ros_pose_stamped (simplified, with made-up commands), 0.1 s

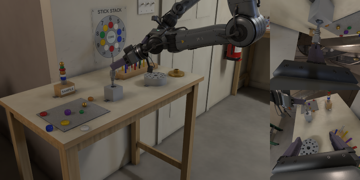R 442 -75 171, 17 81 -57, 98 -21 -1, 94. L 448 232 149, 82 27 -50, -31 95 0, 3. Base. Camera -189 1100 469, 48 -79 -37, -85 -52 -1
right_pose: {position: {x: 0.4417, y: -0.0748, z: 0.1706}, orientation: {x: -0.689, y: -0.555, z: -0.360, w: 0.294}}
right_gripper: {position: 0.0940}
left_pose: {position: {x: 0.4479, y: 0.2318, z: 0.1495}, orientation: {x: -0.138, y: 0.855, z: 0.078, w: 0.494}}
left_gripper: {position: 0.0034}
base: {forward: 0.0000, left: 0.0000, turn_left: 0.000}

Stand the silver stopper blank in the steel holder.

right_pose: {position: {x: 0.4418, y: -0.0747, z: 0.1707}, orientation: {x: -0.689, y: -0.555, z: -0.360, w: 0.294}}
left_pose: {position: {x: 0.4478, y: 0.2318, z: 0.1375}, orientation: {x: -0.137, y: 0.854, z: 0.079, w: 0.495}}
left_gripper: {position: 0.0000}
